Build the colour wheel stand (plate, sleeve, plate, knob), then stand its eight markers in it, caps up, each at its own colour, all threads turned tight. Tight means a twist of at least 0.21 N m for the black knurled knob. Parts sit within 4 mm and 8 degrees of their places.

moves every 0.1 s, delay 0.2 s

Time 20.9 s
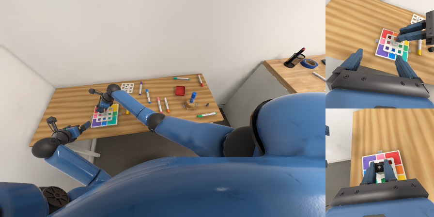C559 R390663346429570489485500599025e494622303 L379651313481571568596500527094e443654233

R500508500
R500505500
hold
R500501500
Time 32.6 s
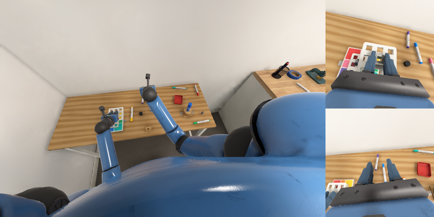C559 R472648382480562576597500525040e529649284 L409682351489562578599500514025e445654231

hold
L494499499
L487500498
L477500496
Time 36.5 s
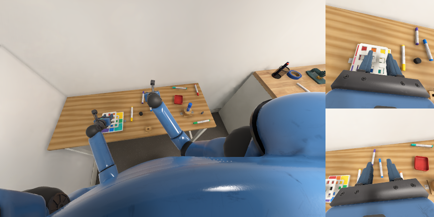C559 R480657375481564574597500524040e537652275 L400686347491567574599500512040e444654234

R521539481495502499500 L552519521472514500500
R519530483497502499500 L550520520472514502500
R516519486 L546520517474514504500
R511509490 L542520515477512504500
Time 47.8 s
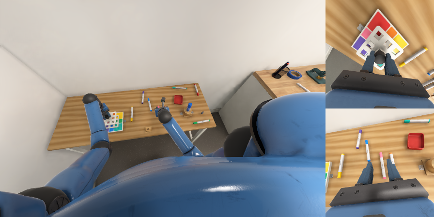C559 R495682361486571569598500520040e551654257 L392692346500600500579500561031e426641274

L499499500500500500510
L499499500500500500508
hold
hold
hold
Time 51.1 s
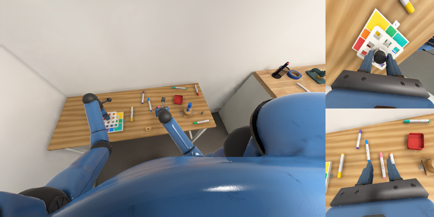C559 R495682361486571569598500520040e551654257 L392692346500600500574500433039e425641274

L500500500500469501500
L500500499500489501500
hold
L500500500500500500461
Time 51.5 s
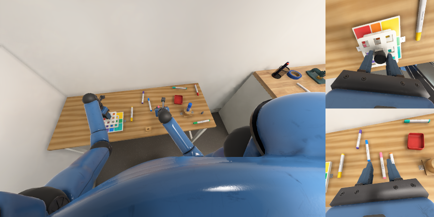C559 R495682361486571569598500520040e551654257 L392692346500600500597500476039e425641274

hold
hold
hold
hold
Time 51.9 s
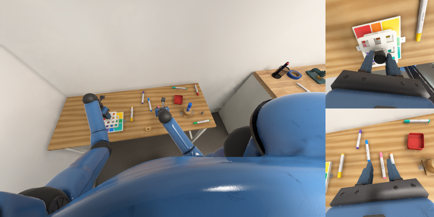C559 R495682361486571569598500520040e551654257 L392692346500600500597500476031e425641274

hold
L500499500500504500500
L500499500500523500500
L500499500500544500500
L500499500500553500500
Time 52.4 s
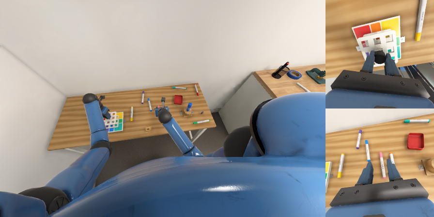C559 R495682361486571569598500520040e551654257 L392692346500600500596500474031e425641274

L500499500500553500500
L499499500500554500500
L499499500500554499500
L499499500500554500500
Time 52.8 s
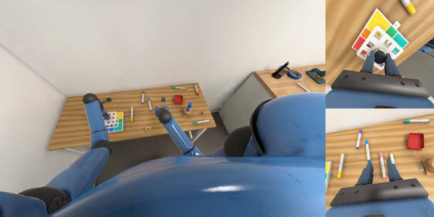C559 R495682361486571569598500520040e551654257 L392692346500600500545500411031e426641274

L500499500500553500500
L500499500500553500500
L500499500500554500500
L499499500500554500500
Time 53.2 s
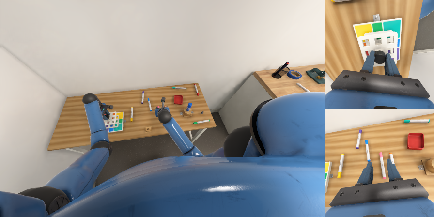C559 R495682361486571569598500520040e551654257 L392692346500600500465500406031e426641274

L499499500500554500500
L499499500500554500500
L500499500500554500500
L500499500500554500500
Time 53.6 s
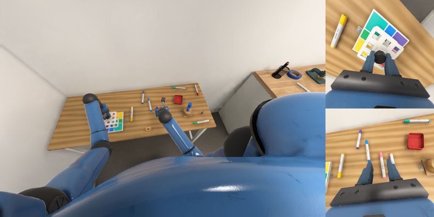C559 R495682361486571569598500520040e551654257 L392692346500600500411500454031e425641274

L500499500500554500500
L499499500500553500500
L499499500500554500500
L499499500500554500500
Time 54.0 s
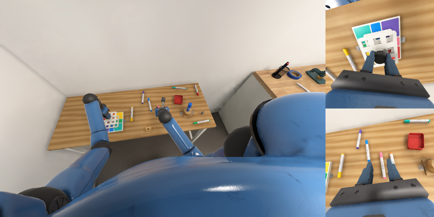C559 R495682361486571569598500520040e551654257 L392692346500600500410500543031e426641274

L500499500500554500500
L500499500500554500500
L500499500500554500500
L500499500500554500500
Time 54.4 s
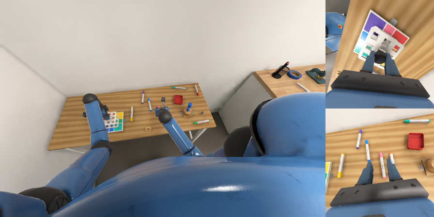C559 R495682361486571569598500520040e551654257 L392692346500600500461500592031e425641274

L499499500500554500500
L499499500500554500500
L499499500500550500500
L500499500500530500500
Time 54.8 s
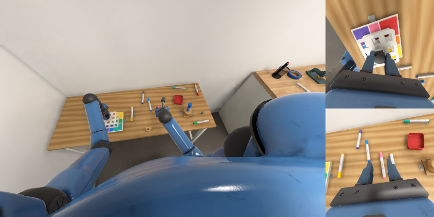C559 R495682361486571569598500520040e551654257 L392692346500600500551500586031e425641274

L500499500500510500500
hold
hold
L499499500500500500510
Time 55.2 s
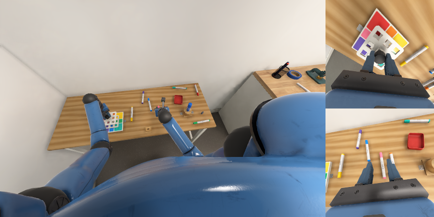C559 R495682361486571569598500520040e551654257 L392692346500600500579500561031e426641274

L499499500500500500508
hold
hold
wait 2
L501500499500496500500
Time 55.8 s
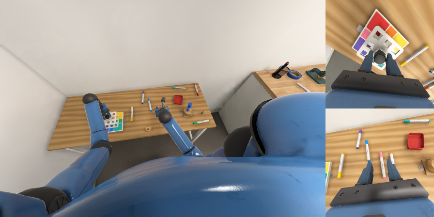C559 R495682361486571569598500520040e551654257 L392692347500600500579500561039e425641274

L501500499500477500500
L501500500500457500500
L500500500500448500500
L500500500500446500500
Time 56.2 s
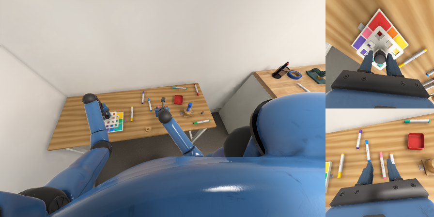C559 R495682361486571569598500520040e551654257 L392692346500600500569500573039e425641274

L500500500500446500500
L500500499500446500500
L500500499500447500500
L500499500500447500500
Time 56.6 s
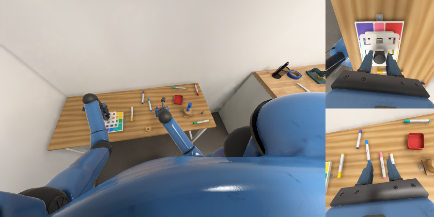C559 R495682361486571569598500520040e551654257 L392692346500600500494500600039e425641274

L500499500500446500500
L500500500500446500500
L500500500500446500500
L500499500500446500500
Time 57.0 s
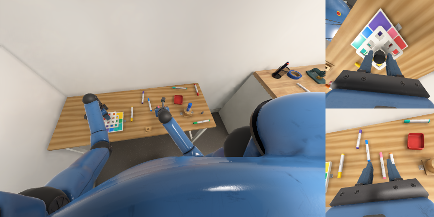C559 R495682361486571569598500520040e551654257 L392692346500600500423499564039e425641274

L500499500500446499500
L500500500500447499500
L500500500500447500500
L501500500500446500500
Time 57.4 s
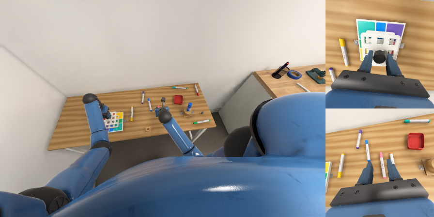C559 R495682361486571569598500520040e551654257 L392692346500600500403500476039e425641274

L501500499500446500500
L500500499500446500500
L500499500500446500500
L500499500500447500500
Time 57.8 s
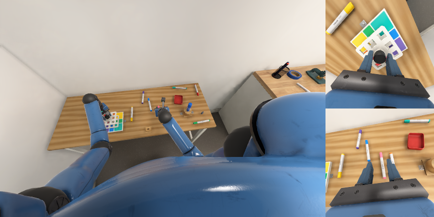C559 R495682361486571569598500520040e551654257 L392692346500600500443500418039e425641274

L500500500500447500500
L500500500500446500500
L500500500500446500500
L500499500500446500500
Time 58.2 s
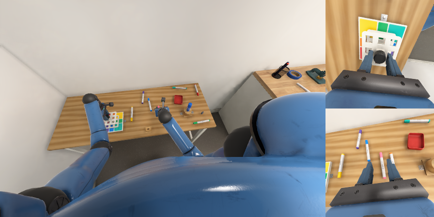C559 R495682361486571569598500520040e551654257 L392692346500600500532500405039e425641274

L500499500500446500500
L500500500500450500500
L500500500500469500500
hold
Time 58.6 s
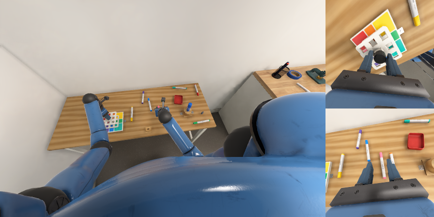C559 R495682361486571569598500520040e551654257 L392692346500600500591500459039e425641274

hold
L500500499500500500461
hold
hold
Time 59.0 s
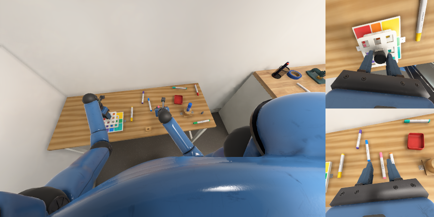C559 R495682361486571569598500520040e551654257 L392692346500600500597500476039e425641274

hold
hold
hold
L500500501500504500500
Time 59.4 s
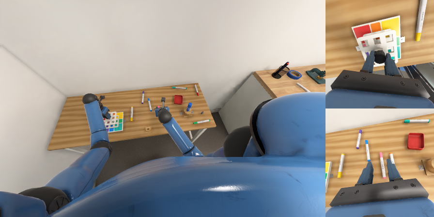C559 R495682361486571569598500520040e551654257 L392692346500600500597500476030e425641274

L500500501500523500500
L500500500501544500500
L500500500501552500500
L500500500500553500500
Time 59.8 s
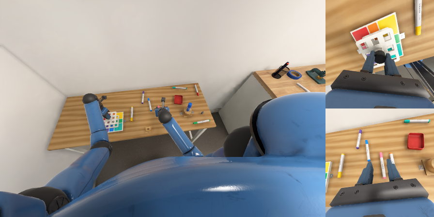C559 R495682361486571569598500520040e551654257 L392692346500600500583500444030e425641274

L500500500500554500500
L500500500501554500500
L500500500500554500500
L500500500500554500500
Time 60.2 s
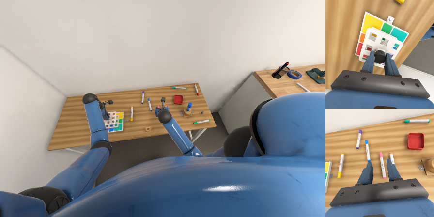C559 R495682361486571569598500520040e551654257 L392692346500600500515500401030e425641274

L500500500500554500500
L500500500500554500500
L500500500500554499500
L500500499500553499500
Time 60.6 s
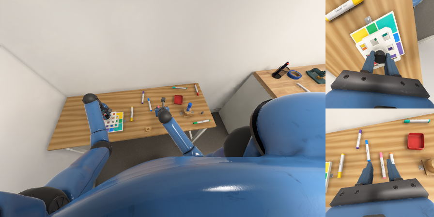C559 R495682361486571569598500520040e551654257 L392692346500600500437500422030e425641274

L500500499500553500500
L500500499500554500500
L500500499500554499500
L500500499500554500500
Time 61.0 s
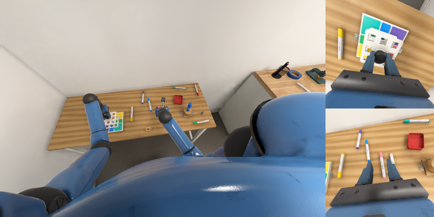C559 R495682361486571569598500520040e551654257 L392692346500600500400500493030e425641274

L499500499500554500500
L499500499500554500500
L499500499500554500500
L499500499500554500500
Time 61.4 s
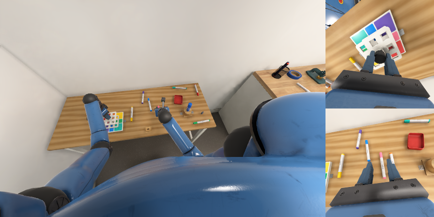C559 R495682361486571569598500520040e551654257 L392692346500600500421500561030e425641274

L499500500500553500500
L499500500500553500500
L499500500500554500500
L499500500500554500500
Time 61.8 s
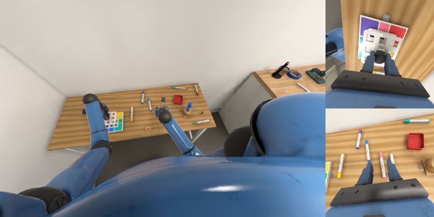C559 R495682361486571569598500520040e551654257 L392692346500600500501500600030e425641274

L499500500500554500500
L499500500500550500500
L499500500500531500500
hold
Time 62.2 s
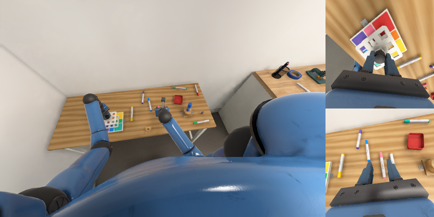C559 R495682361486571569598500520040e551654257 L392692346500600500573500568030e425641274

hold
hold
L499500500500500500510
L499500500500500500509
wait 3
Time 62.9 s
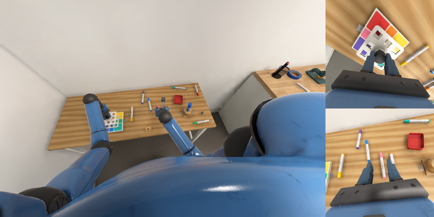C559 R495682361486571569598500520040e551654257 L392692346500600500579500561030e425641274

hold
L500499500500487500500
L500499500500466500500
L500499500500452500500
